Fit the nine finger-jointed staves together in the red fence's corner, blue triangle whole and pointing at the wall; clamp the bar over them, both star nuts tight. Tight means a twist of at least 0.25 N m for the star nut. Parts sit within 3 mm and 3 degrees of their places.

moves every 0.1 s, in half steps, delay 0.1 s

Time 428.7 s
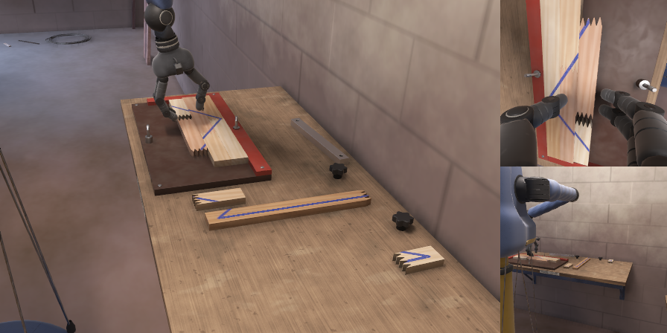C528 R461642588520598507407521470056t500460676i515539678m485539678e499508505

R522496442498468506500e524488415
R533494420497456508500e527484387
R540494399496446507500e527482362
R544494386496438507500e521482343
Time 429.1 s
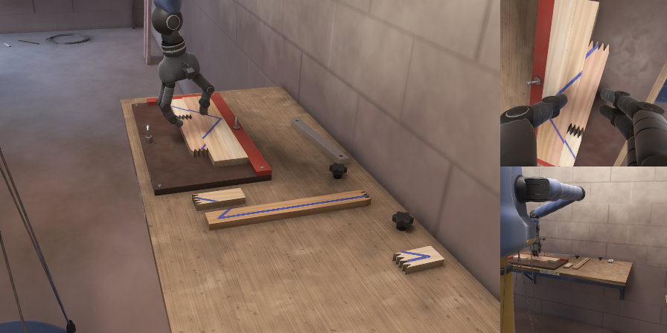C528 R466641576515598510415518450056t500460676i515539678m485539678e504505488

R546494382493434508500e513480342
R546492382491434508500e503480358
R548490383490434505500e496474366
R545494384491434503500e489476380
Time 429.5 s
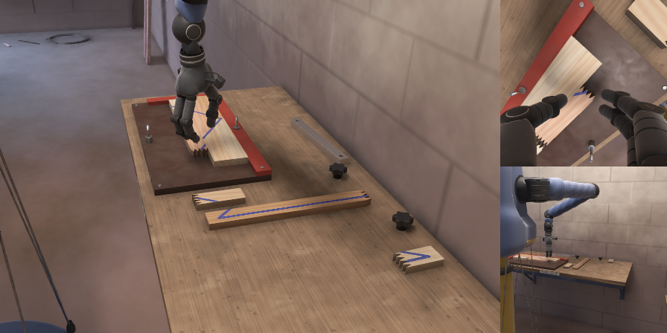C528 R476640551506599510448512416056t500460676i515539678m485539678e506500457

R545494384491434503500e484476389
R548492383489434503500e482484395
R543496384489436501500e479528381
R538506399490444499500e480550390
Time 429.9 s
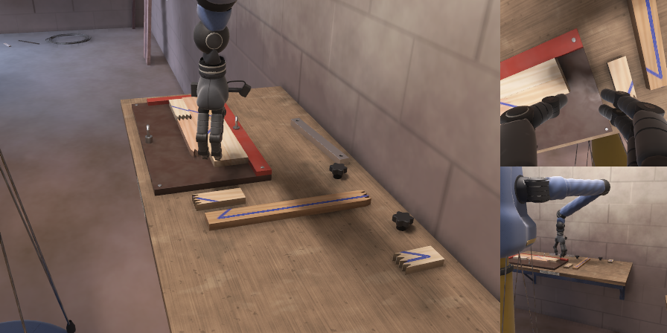C528 R486640525500600505494505400056t500460676i515539678m485539678e503495432

R530528415490454499500e485550425
R520538448492470497500e491552457
R508540477496484499500e495556477
R502526494
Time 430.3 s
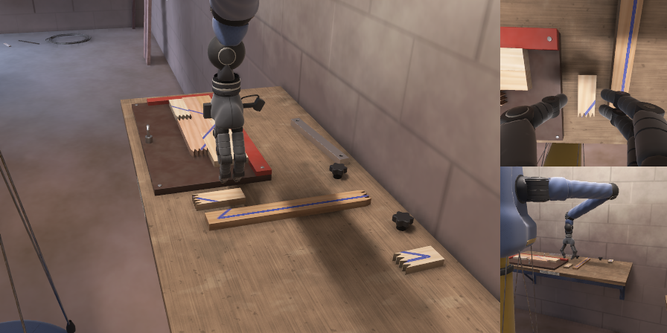C528 R493645507500600500528500404056t500460676i515539678m485539678e500505414

R499510497
hold
R496498501
hold
